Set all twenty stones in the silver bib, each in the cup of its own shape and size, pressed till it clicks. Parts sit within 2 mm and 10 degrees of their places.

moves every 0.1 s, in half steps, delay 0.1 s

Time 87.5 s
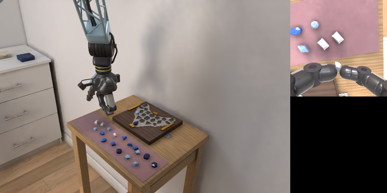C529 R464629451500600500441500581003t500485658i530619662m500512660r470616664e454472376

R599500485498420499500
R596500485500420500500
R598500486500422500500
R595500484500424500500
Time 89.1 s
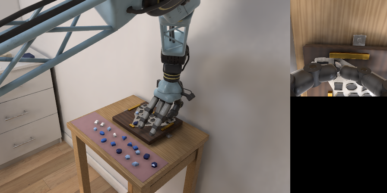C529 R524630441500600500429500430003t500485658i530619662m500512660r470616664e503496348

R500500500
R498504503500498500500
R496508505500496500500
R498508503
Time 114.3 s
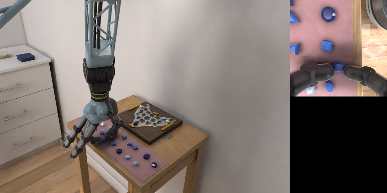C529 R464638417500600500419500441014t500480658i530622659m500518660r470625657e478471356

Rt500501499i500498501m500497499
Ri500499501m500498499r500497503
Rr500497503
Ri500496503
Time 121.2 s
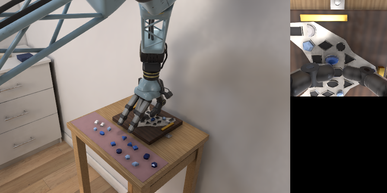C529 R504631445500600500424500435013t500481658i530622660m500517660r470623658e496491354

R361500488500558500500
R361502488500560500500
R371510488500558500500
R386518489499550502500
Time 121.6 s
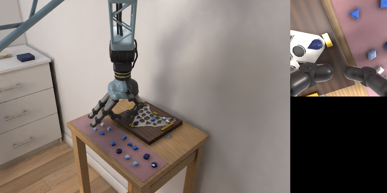C529 R473631443501600500403501477017t500479658i530625657m500519660r470625657e475477365

R420518493499534502500
R458514496499518502500
R487508498
R496504499502502501500
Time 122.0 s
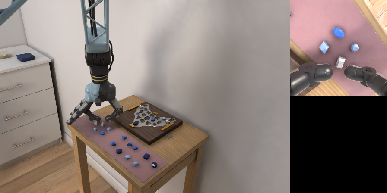C529 R459635441500600499400500499017t500479658i530625657m500519660r470625657e467475370

R500500500
hold
hold
R502506501
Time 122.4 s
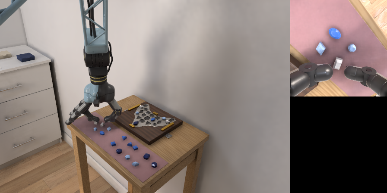C529 R459635441500600500400500500017t500479658i530625657m500519660r470625657e467475369

R502510501
R502514501
R500514500t500502500m500498500
R500510497t500502499i500499501m500498499r500499501
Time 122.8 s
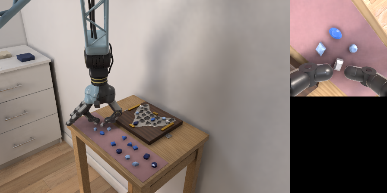C529 R459637441500600500400500500017t500479658i530625657m500519660r470625657e467476370

R501506498t500502500i500500499m500499500r500499500
R500504500i500499500m500498499r500499501
Rt500501500i500498502r500497502
Ri500499500r500495505
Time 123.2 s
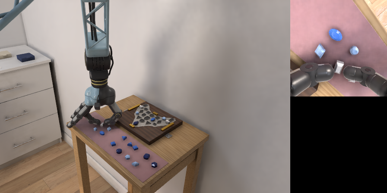C529 R459638441500600500400500500013t500481658i530620661m500517659r470624657e468477371

Ri500500499
Ri500499500r500495504
Ri500497503m500499500r500498501
Rt500501500i500497503r500499500
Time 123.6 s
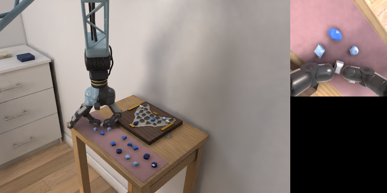C529 R459638441500600500400500500012t500481658i530619661m500516659r470619662e468477371

Ri500496503r500499501
Ri500498501
Rt500502500i500508493m500499501r500507494
Rt500505500m500496501
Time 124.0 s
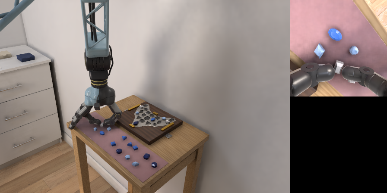C529 R459638441500600500400500500010t500482658i530615664m500515659r470617663e467477371

Rr500507494
Rt500504500m500495500
Rt500499500m500499500
Rt500500499i500497502m500498499r500497503
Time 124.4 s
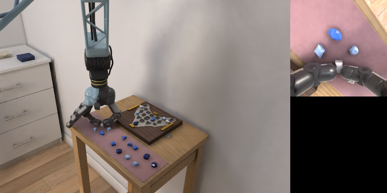C529 R459638441500600500400500500005t500485658i530624657m500513661r470625657e467477371

Ri500495504m500498498r500494505
Rt500502499m500497499
Rm500498499
Ri500497503r500496503
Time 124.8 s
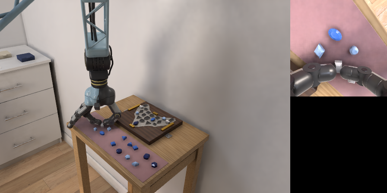C529 R459638441500600500400500500004t500484658i530620660m500512660r470620661e467477371

Ri500497503
R501492498i500497503
R503482500
R519466502500506500500
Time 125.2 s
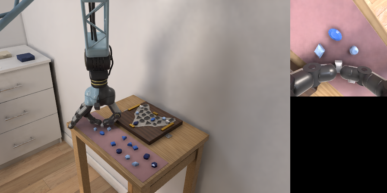C529 R459638441500600500400500500004t500485658i530617663m500512660r470616664e467477371

R540456503500512500500
R572462507500522500500
R601478509499532502500
R620492510499538502500
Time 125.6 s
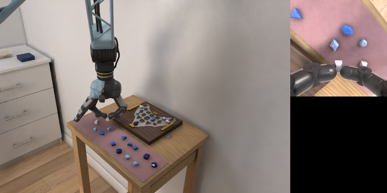C529 R470630442500600500401500512005t500485658i530616664m500513660r470616664e472474365

R627498511500540500500
R626500512501540498500
R626500512500540500500
R627500511500540500500
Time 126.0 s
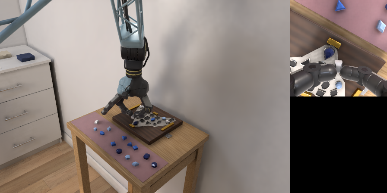C529 R497629445500600500408500540005t500485658i530616664m500513660r470616664e481481362

R626500510501540498500
R614502508501536498500
R598504509501530498500
R568506506500520497500
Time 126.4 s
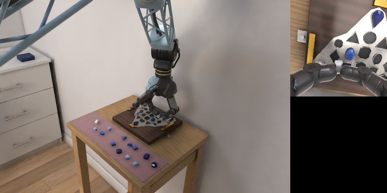C529 R520629447499600500421499562005t500485658i530616664m500513660r470616664e487488362

R536504502500510497500
R512500501501504498500
hold
hold
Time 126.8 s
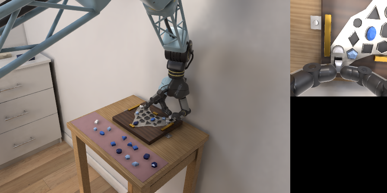C529 R529630448500600500428500570005t500485658i530616664m500513660r470616664e490493363

hold
R499504502
R500506500e506508499
R500510500e506508499
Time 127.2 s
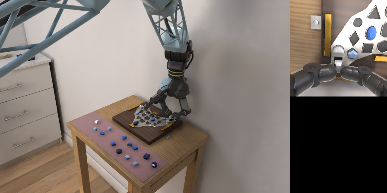C529 R530630448500600500428500570005t500485658i530616664m500513660r470616664e490493363

R500512500e504508501
R500510500
R500508500t500501499
R500504500t500501500m500499500
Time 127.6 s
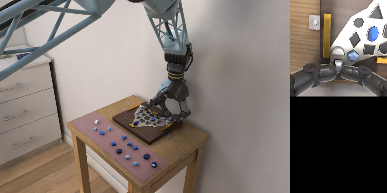C529 R530633448500600500428500570005t500485658i530616664m500513660r470616664e491495363

R498502499t500499500m500501500
hold
Rt500498500m500502500
hold
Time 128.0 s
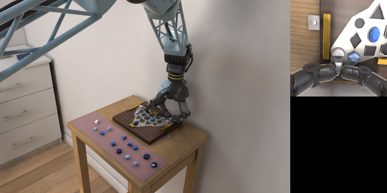C529 R529633448500600500428500570007t500483658i530616664m500514660r470616664e491495363

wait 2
R500498500
R500494500t500503500i500508493m500498500r500509493
R500490500t500506500m500495500
R498490499i500507494m500495500
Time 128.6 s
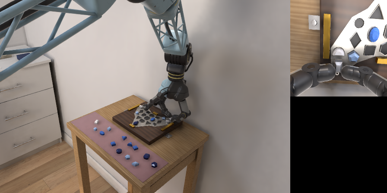C529 R529632448500600500428500570007t500484658i530620661m500514660r470621660e490495363

R498494499t500505500m500495500
Rt500504500m500496500
R500504500t500500499i500498501m500498499r500499501
R500510500t500501499i500495504m500497498r500497502
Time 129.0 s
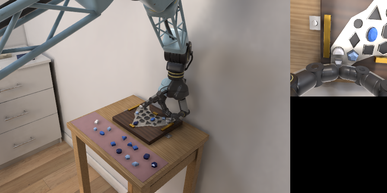C529 R529631448500600500428500570000t500489659i530625657m500509661r470624657e490494362

R500516500i500494505r500497503
R500524500m500497499r500497502
R500528500i500496503r500495504
R500530500i500497502r500496503
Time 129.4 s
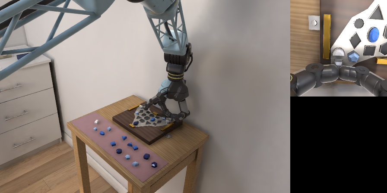C529 R529633448500600500428500570000t500489656i530619662m500509658r470620661e490495363

R500530500i500498502r500496503
Ri500499501
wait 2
R500522500
R498512499t500501502
